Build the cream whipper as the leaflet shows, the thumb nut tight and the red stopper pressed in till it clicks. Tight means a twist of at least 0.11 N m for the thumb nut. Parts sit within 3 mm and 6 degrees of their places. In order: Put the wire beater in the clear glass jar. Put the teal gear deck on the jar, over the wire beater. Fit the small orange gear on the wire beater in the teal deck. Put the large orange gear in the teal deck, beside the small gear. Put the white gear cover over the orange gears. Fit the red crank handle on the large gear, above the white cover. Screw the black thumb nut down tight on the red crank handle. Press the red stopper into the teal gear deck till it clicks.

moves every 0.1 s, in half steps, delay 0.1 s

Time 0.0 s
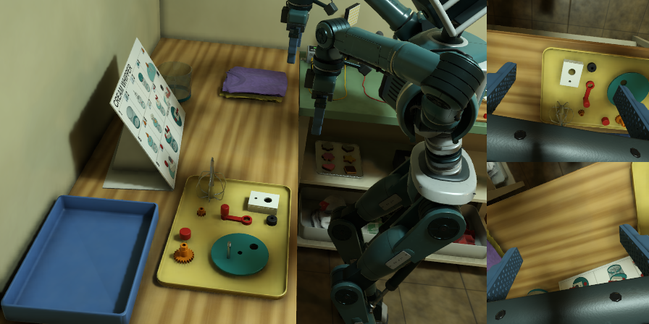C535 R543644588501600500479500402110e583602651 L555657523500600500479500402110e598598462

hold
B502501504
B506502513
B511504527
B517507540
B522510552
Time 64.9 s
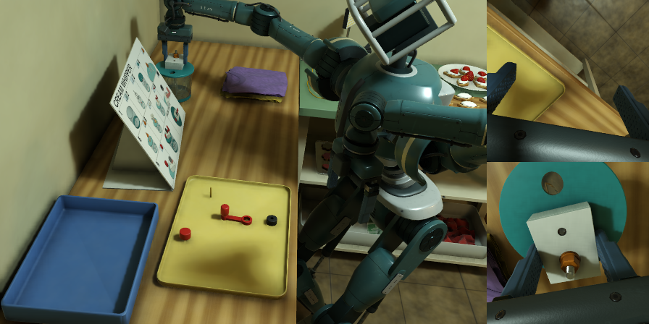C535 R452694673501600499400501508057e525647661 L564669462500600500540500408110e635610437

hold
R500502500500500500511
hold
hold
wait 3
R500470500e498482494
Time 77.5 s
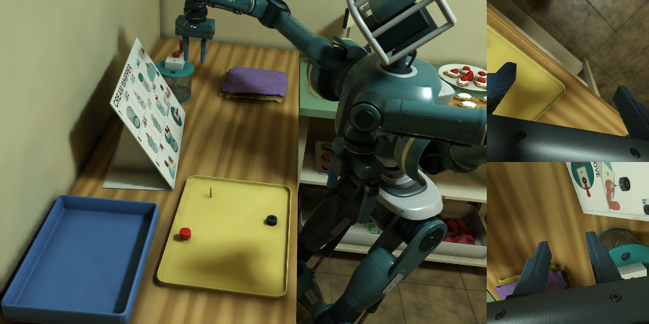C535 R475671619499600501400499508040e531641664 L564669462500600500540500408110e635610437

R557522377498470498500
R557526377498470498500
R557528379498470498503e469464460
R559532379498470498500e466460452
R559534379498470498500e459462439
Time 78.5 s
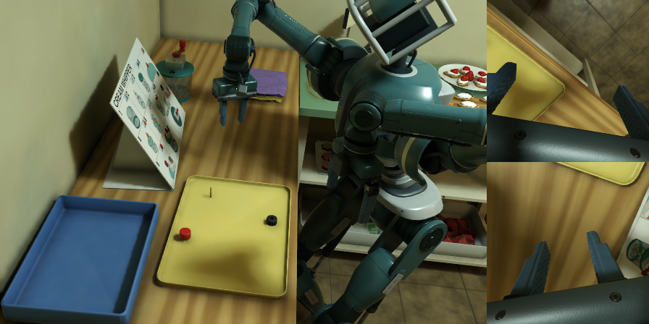C535 R506688556499600501412500453043e511623630 L564669462500600500540500408110e635610437

R557546383498470498500e467494378
R557548383498470498500e473504376
R557550383498470498500e482512369
R557552383498470498500e492518368
R558550385498470498500
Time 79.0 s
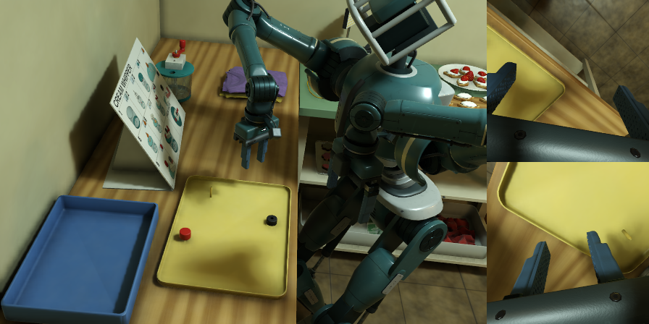C535 R522701526499600501428500431043e506624596 L564669462500600500540500408110e635610437

R552548396498474498500
R543544410498478498500
R533534431496482498500
R524524452496486500500
R514512475
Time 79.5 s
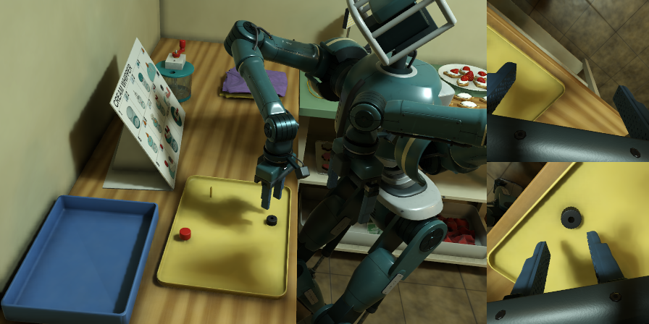C535 R532711506500600500442500419043e508631575 L564669462500600500540500408110e635610437

R505504490
R500500498500500498500
hold
hold
R500518500
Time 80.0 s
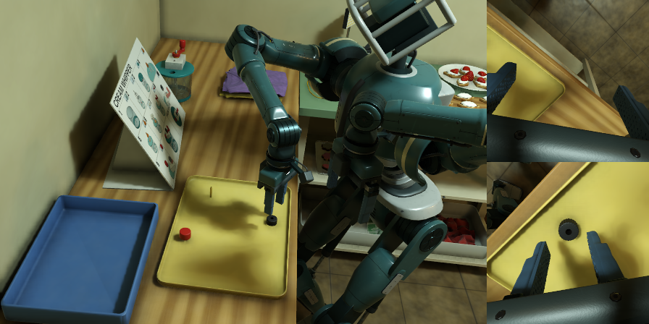C535 R533711504500600500443500418043e509632572 L564669462500600500540500408110e635610437

R498534500
R498540498
R498538498
R500534500e500510494
R500526500
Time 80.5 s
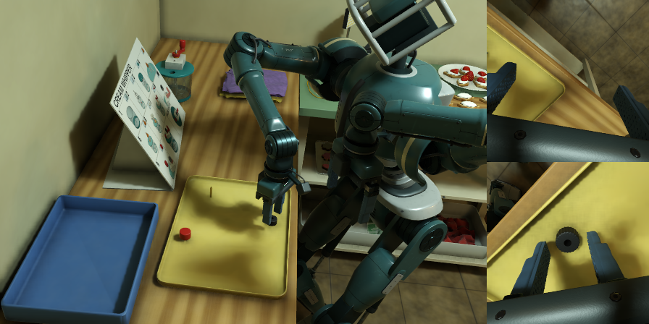C535 R532721504500600500443500418043e508637570 L564669462500600500540500408110e635610437

R500514500
hold
R500500500
R500500500500500500460
R500500500500500500460
R500500500500500500460
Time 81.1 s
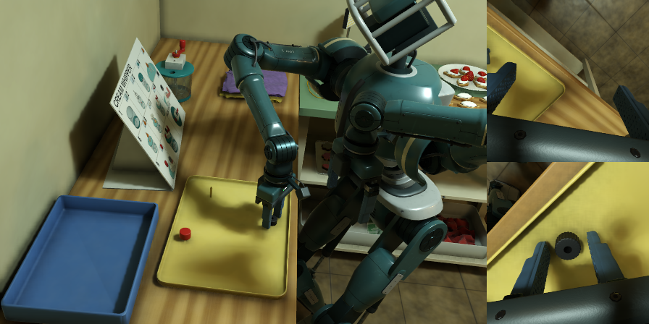C535 R532723504500600500443500418039e508638569 L564669462500600500540500408110e635610437

R500500500500500500466
hold
hold
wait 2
R500476500
R498454506
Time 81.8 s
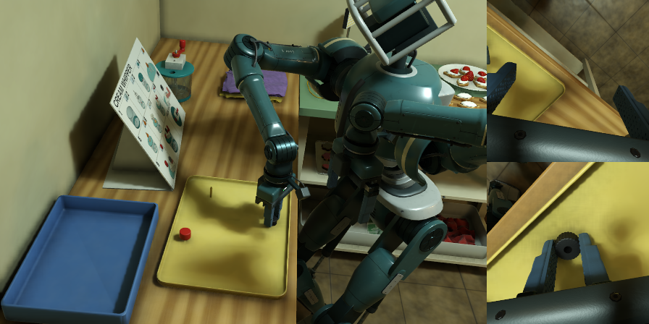C535 R532723504500600500443500418026e508638569 L564669462500600500540500408110e635610437

R486452529
R472462556
R460464583500500500500
R454460602
R450458612e490472627
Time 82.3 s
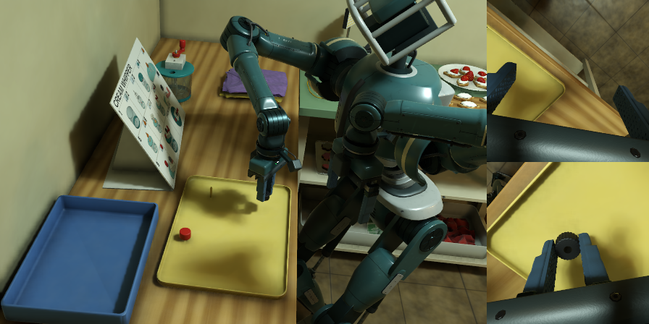C535 R526711518500600499443499418026e505631583 L564669462500600500540500408110e635610437

R446460614e500478634
R447460616e510490636
R445462619e520500635
R445462619e530508632
R445464619e540518625
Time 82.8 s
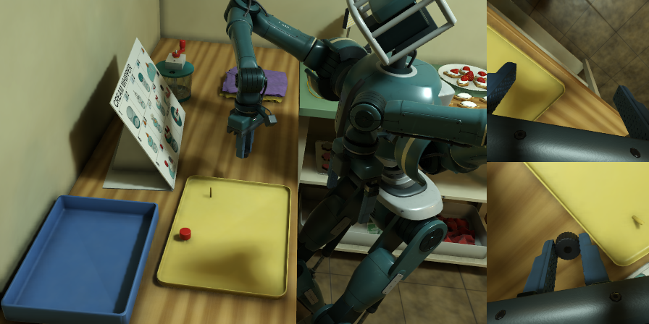C535 R510698552500600499443499418026e508628627 L564669462500600500540500408110e635610437

R445466619e547526617
R445466619e552532606
R445466619e555534594
R443468619502500502500
R443468621
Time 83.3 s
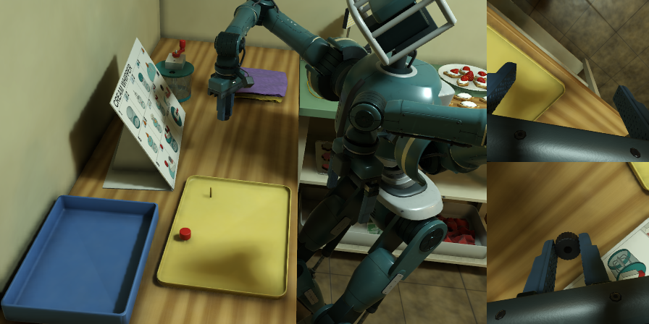C535 R495689584500600499444499417026e522637655 L564669462500600500540500408110e635610437

R443470621
R443470621
R441472621
R443474621
R443474623504502500500
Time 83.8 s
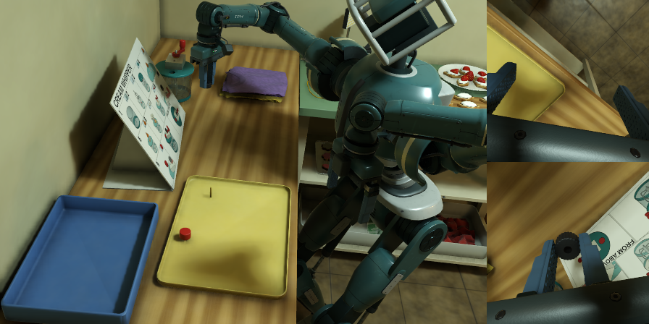C535 R480681616500600498444499417026e533648667 L564669462500600500540500408110e635610437

R441476623
R441478623502500500500e504496502
R441482623e496490496
R441484623e491482491
R443492623
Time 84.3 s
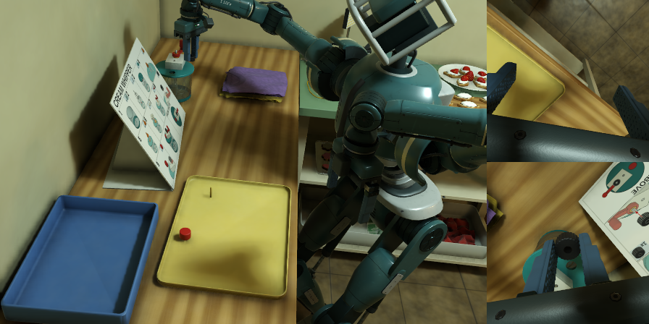C535 R465676649500600498443499418026e533647667 L564669462500600500540500408110e635610437

R443496621
R450504606
R458510587504500500500
R472518560
R482522533
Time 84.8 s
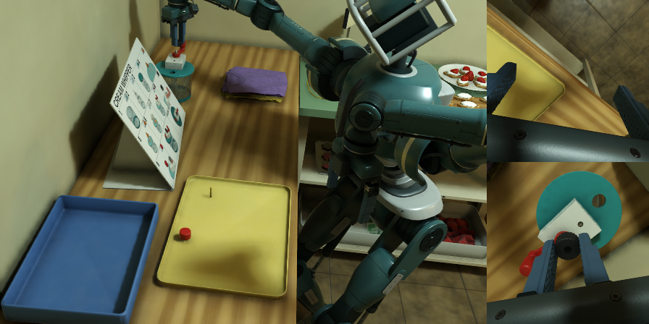C535 R453678674501600499443500418026e524641659 L564669462500600500540500408110e635610437

R491516515
hold
hold
hold
R498510500
R498520498
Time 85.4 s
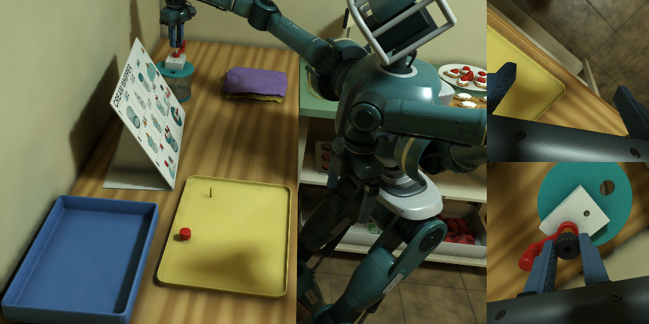C535 R452680676500600500443500418026e523642658 L564669462500600500540500408110e635610437

R500522498
R500520500
R500512500
hold
hold
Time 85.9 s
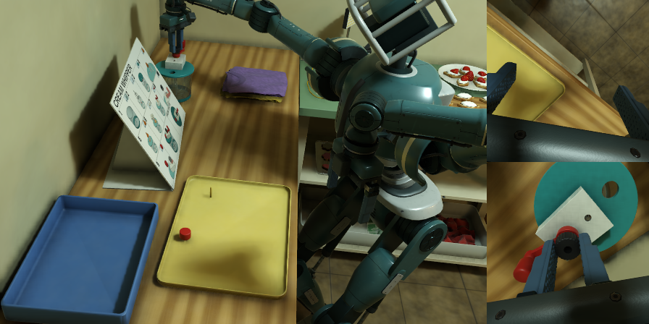C535 R452684675500600500443500418026e524644659 L564669462500600500540500408110e635610437

R500502500500548500500
R500504500500596500500
R500504500500612500500
R500504500500614500500e502494502
R500504498500616498500
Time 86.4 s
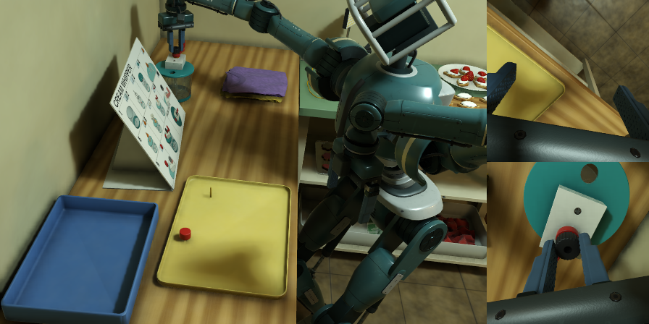C535 R452685675500600500405500470026e525644660 L564669462500600500540500408110e635610437

R500504498500616498500
R500504500500616500500
R500504500500616500500
R500504498498616498500
R500504498498614498500
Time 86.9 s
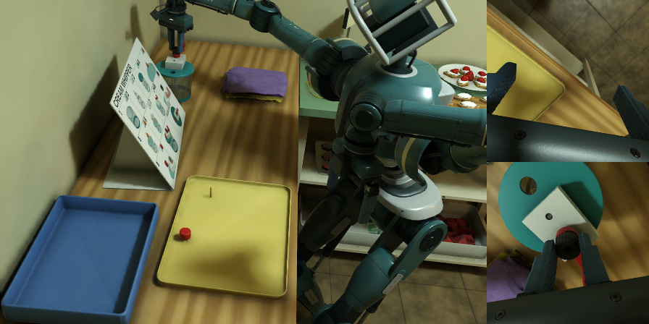C535 R452685675500600500421500562026e525644660 L564669462500600500540500408110e635610437

R500504498500614500500
R500504498498616500500
R500504498498616500500e500494500
R500504498498616500500
R500504498498614500500
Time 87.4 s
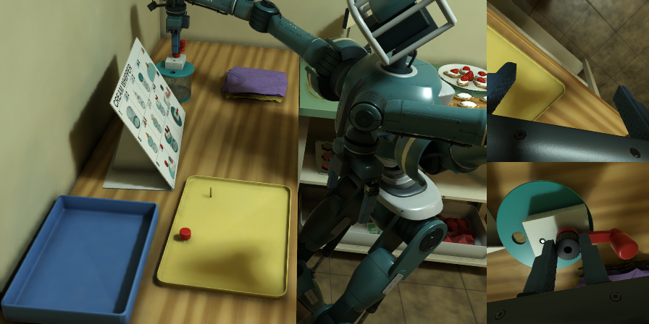C535 R452685676500600500527500596026e525643660 L564669462500600500540500408110e635610437

R500504498498614500500
R500504498498616500500
R500504498498616500500
R500504498498616500500
R500504498498616500500
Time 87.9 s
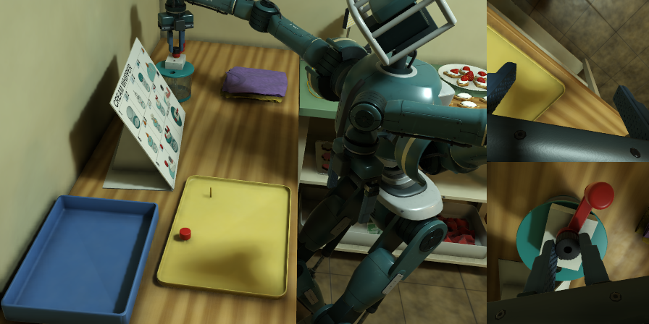C535 R452685676500600500595500532026e524643659 L564669462500600500540500408110e635610437

R500504498498614500500e502496502
R500504498498614500500
R500504498500616500500
R500504498500616500500
R500504498498614500500
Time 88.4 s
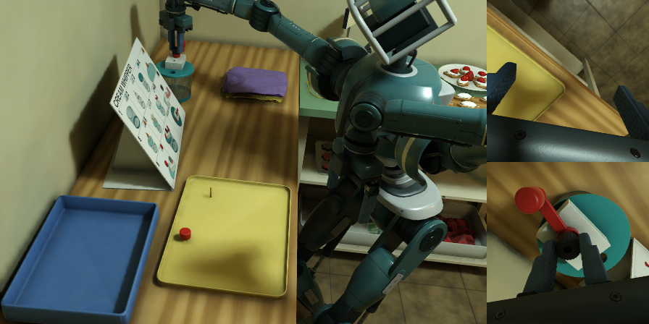C535 R452685676500600500566500425026e524643659 L564669462500600500540500408110e635610437

R500504498500608500500
R500504498500568500500
hold
R500504498500504500500
hold
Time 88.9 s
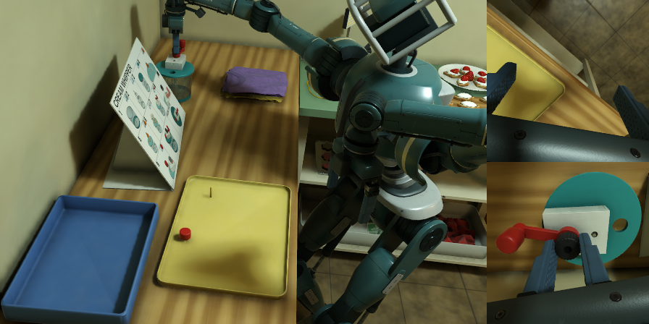C535 R452685676500600500510500400026e524643659 L564669462500600500540500408110e635610437

hold
R500504500500498500510
R500504498500498500509
hold
hold
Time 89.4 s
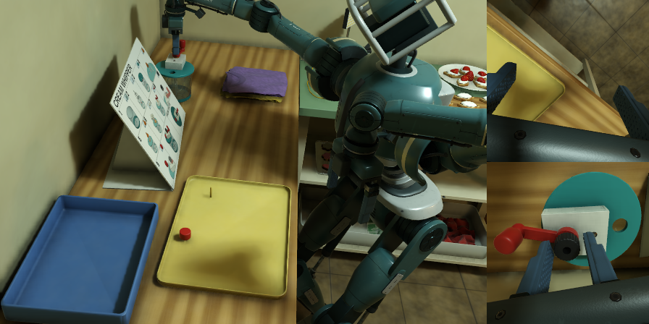C535 R452685675500600500510500400035e525644660 L564669462500600500540500408110e635610437

R500500502500492500500
R498500502500452500500
R500500500500408500500e498492498
R500498500500386500500
R500496500500382502500
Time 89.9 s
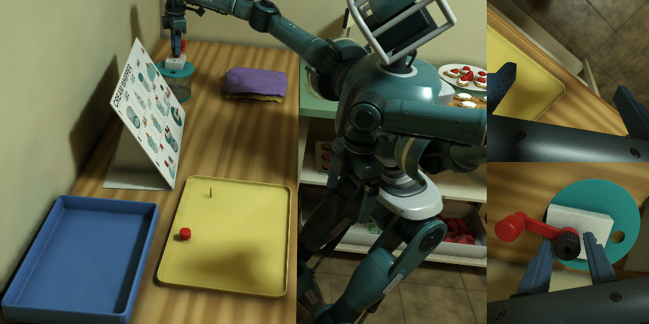C535 R452685675501600500543500410035e524643659 L564669462500600500540500408110e635610437

R500498500500382500500
R500500500500382500500
R498500500500380500500
R500500500500380500500
R500500500500382500500
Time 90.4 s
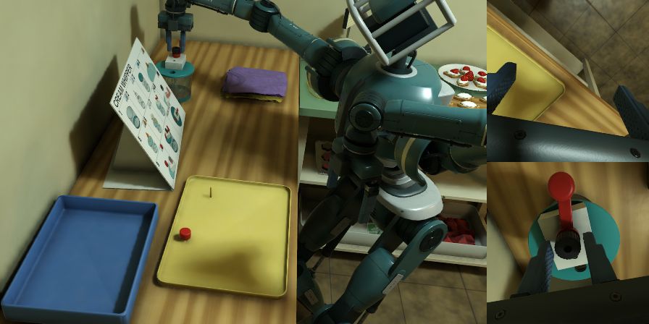C535 R452685675500600500600500510035e524644659 L564669462500600500540500408110e635610437

R500498500500382500500
R500498500500382502500e500492502
R500500500500382502500
R500500500500382500500
R500500500502382500500
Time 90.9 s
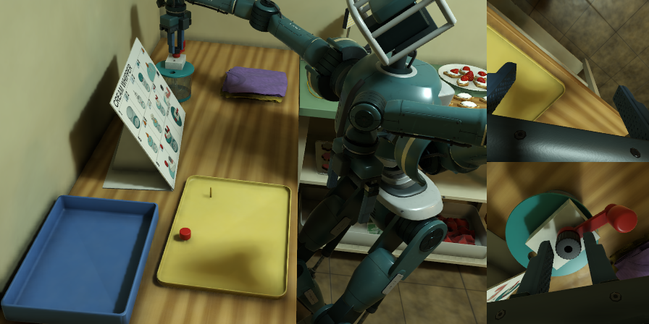C535 R452685675500600500546500589035e525643660 L564669462500600500540500408110e635610437

R500498500500382500500
R500498500500382500500
R500500500500380500500
R500500500500388500465
R500500500500432500500
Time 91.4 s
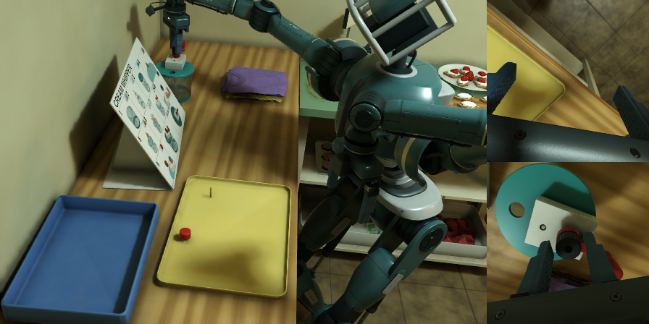C535 R452684675500600500441500581035e524644659 L564669462500600500540500408110e635610437

R500500500500476500500
hold
R500500500500508500500
R500502500500550500500
R500506500500594500500
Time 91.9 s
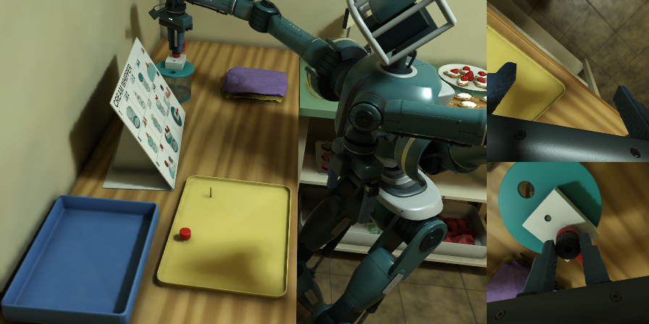C535 R452684675500600500423500564027e524644659 L564669462500600500540500408110e635610437

R500506500500614500500e504496502
R500506500500618500500
R502506500500618500500
R502506500500618500500
R500506500498620500500
